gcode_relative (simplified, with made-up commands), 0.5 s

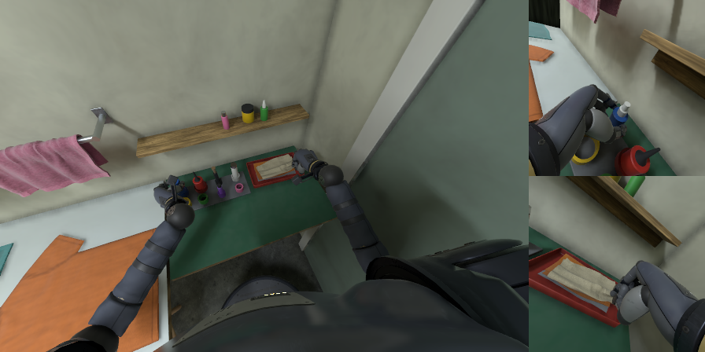R 560 -250 76, 40 10 -91, 91 6 41, 0, tips 21 44 80, 18 48 124, 6 44 74, -10 40 66, -23 39 59. L 569 228 88, 83 -20 -53, -23 -97 0, 16, tips 15 -26 124, 15 -69 126, 7 -45 62, -10 -43 56, -22 -42 51. Base. Camera 122 -17 651, 58 -14 -81, -23 -97 0

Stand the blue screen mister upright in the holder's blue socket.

T2 G91 G1 X0.7 Y0.2 Z-9.5 A0.0 B0.0 C0.0 S0.5
